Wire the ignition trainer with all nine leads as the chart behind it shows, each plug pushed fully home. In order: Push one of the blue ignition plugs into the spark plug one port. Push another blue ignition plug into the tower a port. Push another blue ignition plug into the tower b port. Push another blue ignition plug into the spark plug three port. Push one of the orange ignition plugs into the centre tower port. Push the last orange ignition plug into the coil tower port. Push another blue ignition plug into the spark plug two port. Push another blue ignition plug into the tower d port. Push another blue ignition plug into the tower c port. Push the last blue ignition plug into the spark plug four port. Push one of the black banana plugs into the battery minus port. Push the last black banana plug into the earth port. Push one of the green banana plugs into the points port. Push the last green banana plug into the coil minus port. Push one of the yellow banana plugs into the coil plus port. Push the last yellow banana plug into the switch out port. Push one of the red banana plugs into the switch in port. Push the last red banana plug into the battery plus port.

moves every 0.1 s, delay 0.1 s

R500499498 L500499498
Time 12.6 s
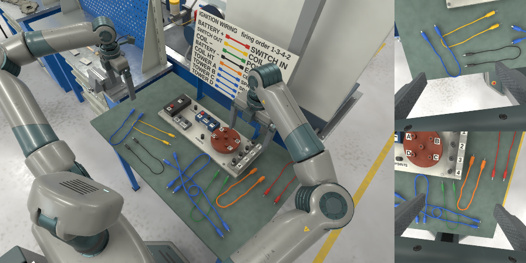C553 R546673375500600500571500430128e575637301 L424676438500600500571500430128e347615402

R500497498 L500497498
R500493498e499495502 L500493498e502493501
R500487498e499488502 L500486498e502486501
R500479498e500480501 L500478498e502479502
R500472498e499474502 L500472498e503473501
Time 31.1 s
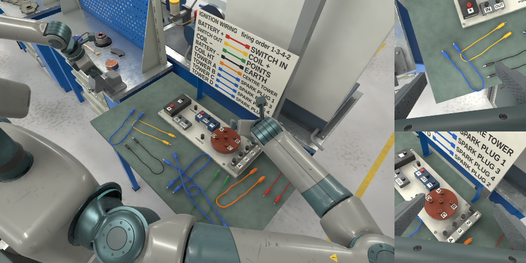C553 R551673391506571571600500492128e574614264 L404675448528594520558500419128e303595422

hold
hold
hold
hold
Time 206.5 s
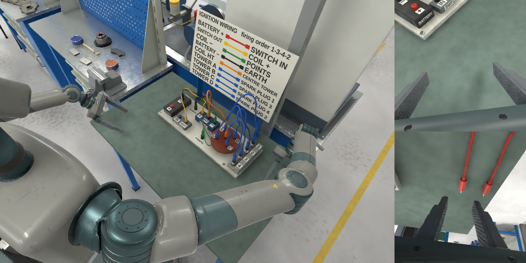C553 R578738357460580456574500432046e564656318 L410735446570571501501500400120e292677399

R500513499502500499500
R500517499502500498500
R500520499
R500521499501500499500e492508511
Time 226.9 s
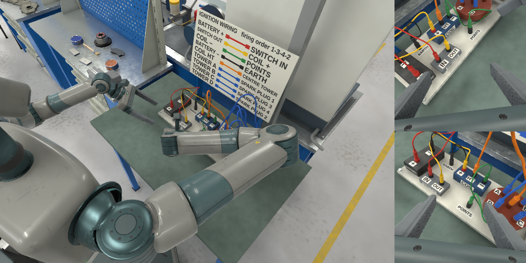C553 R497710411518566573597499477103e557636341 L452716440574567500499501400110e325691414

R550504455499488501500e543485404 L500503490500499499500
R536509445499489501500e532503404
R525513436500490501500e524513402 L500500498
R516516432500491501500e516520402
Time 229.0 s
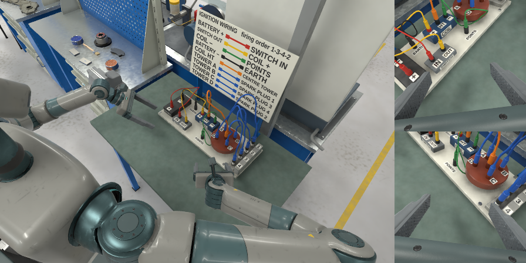C553 R516718373499567574600500501110e575637272 L452717437574567500500500400110e323693411

hold
hold
hold
hold
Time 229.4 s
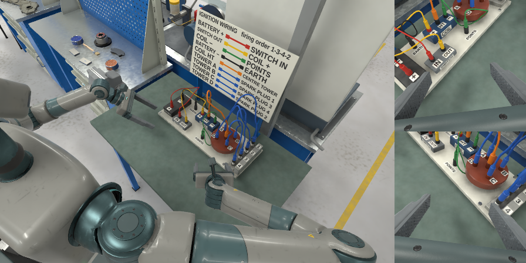C553 R516718372499567574600500501110e575637272 L452717437574567500500500400110e323693411

hold
hold
hold
hold
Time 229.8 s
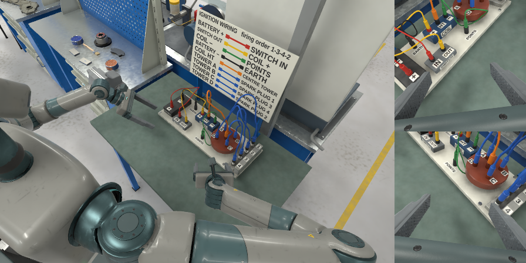C553 R516718373499567574600500501110e575637272 L452717437574567500500500400110e323693411

done
